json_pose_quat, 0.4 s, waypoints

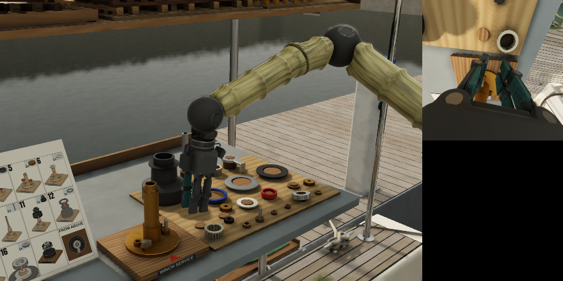R 739 72 107, 6 10 -99, -83 55 0, 26. Camera 210 1055 684, 42 -84 -34, -89 -45 1
{"arm": {"position": [0.739, 0.072, 0.107], "rotation": [0.052, -0.472, 0.879, 0.031], "gripper": 0.026}}

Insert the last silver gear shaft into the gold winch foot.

{"arm": {"position": [0.635, -0.054, 0.098], "rotation": [0.005, -0.642, 0.766, 0.002]}}
